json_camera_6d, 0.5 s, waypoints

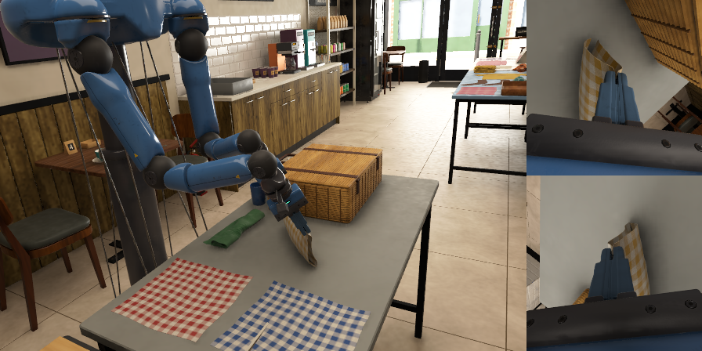R 113 146 1109, 51 78 37, -84 54 3, 2. L 72 67 1332, 52 77 37, 84 -55 -3, 2. Base. Camera 1451, -7 -94 -34
{"right": {"position": [0.113, 0.146, 1.109], "rotation": [0.171, 0.325, -0.930, -0.842, 0.538, 0.033], "gripper": 0.002}, "left": {"position": [0.072, 0.067, 1.332], "rotation": [-0.175, -0.324, 0.930, 0.837, -0.546, -0.033], "gripper": 0.002}, "base": [0.000, 0.000, 0.000]}

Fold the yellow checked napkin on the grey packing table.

{"right": {"position": [0.080, 0.177, 1.114], "rotation": [0.172, 0.330, -0.928, -0.779, 0.622, 0.077], "gripper": 0.000}, "left": {"position": [0.039, 0.097, 1.337], "rotation": [-0.172, -0.324, 0.930, 0.771, -0.632, -0.077], "gripper": 0.000}, "base": [0.000, 0.000, 0.000]}
